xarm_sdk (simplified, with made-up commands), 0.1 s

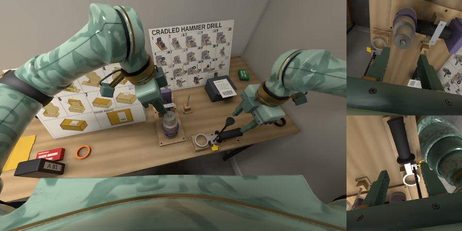R 319 -236 169, -3 13 -99, -98 -19 1, 53. L 346 34 240, 5 -26 -97, 98 21 0, 47. Base. Camera 116 -1 551, 51 -1 -86, -1 -100 0
right.set_servo_cartesian([318.9, -235.5, 169.4, 179.5, 7.5, -79.1])
right.set_gripper_position(412)
left.set_servo_cartesian([345.6, 34.2, 239.6, -179.9, 15.2, 102.1])
left.set_gripper_position(364)
base.move(0.0, 0.0, 0.0)

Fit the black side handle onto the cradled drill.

right.set_servo_cartesian([318.1, -221.5, 130.1, 180.2, 7.8, -77.5])
left.set_servo_cartesian([345.6, 34.2, 239.5, -179.8, 15.2, 102.1])
base.move(0.1, -0.1, 0.0)
